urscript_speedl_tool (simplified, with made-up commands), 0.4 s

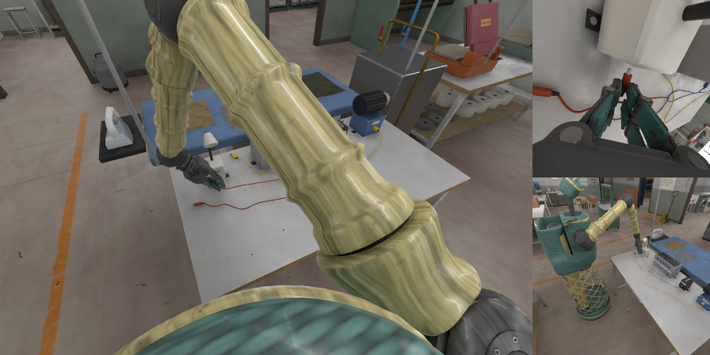R -189 670 596, 49 85 21, 78 -53 34, 11. Base. Head -26 47. Camera 738, 0 73 68, 100 0 0

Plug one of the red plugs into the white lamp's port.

speedl(in_tool([0.026, -0.005, 0.012, 0.00, 0.00, 0.00]), a=5)
rq_move(255)
set_base([0.000, 0.000, 0.000])
set_head([0.00, 0.00])
